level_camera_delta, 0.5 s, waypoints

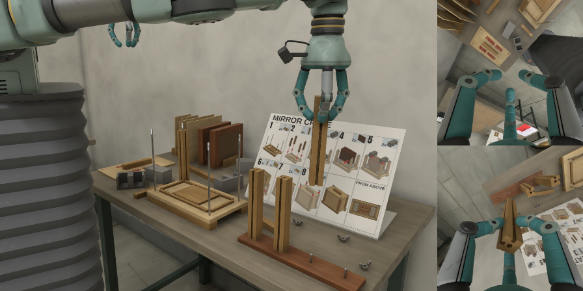R 201 115 657, 0 100 0, 14 0 99, 23, tips 0 -19 145, 18 9 145, -18 8 145. L -311 -41 1191, 0 100 0, 44 0 -90, 34, tips 0 25 147, 22 -13 147, -22 -12 147. Base. Camera 1261, 0 26 97, 100 1 0

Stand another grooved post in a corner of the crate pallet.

R409435578500412500485t500513494i477490488m523490486 L501500500500500500501t500500500i500501500m500499500 B500500499
